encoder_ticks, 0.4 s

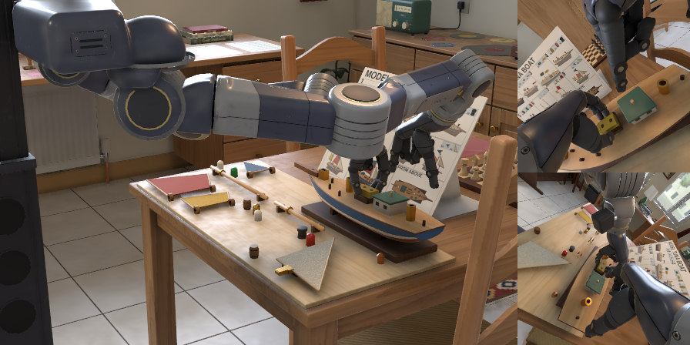R joints 31 85 -78 40 113 -87 -81, 614 -207 176, 2 -2 -100, 1 100 -2, 70, tips 15 -10 123, 16 105 124, 6 44 81, -10 40 66, -22 39 60. L joints -8 63 -57 60 19 -79 55, 614 -76 109, 1 1 -100, -100 2 -1, 30, tips 15 -24 124, 24 -70 125, 7 -70 126, -10 -41 66, -21 -39 59. Torso joints 522. Base. Camera -359 -1230 651, 50 81 -32, 85 -52 -1
2398,3018,1159,2506,3333,1062,1126,70,15,-10,123,16,105,124,6,44,81,-10,40,66,-22,39,60,1959,2768,1394,2729,2266,1150,2671,30,15,-24,124,24,-70,125,7,-70,126,-10,-41,66,-21,-39,59,522,0,0,2048

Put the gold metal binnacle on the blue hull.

2398,3018,1159,2506,3333,1062,1126,71,15,-11,123,16,106,124,6,43,74,-10,41,66,-22,39,60,1959,2772,1397,2730,2268,1146,2668,30,15,-25,124,24,-70,125,6,-70,126,-10,-40,66,-21,-39,59,522,0,0,2048
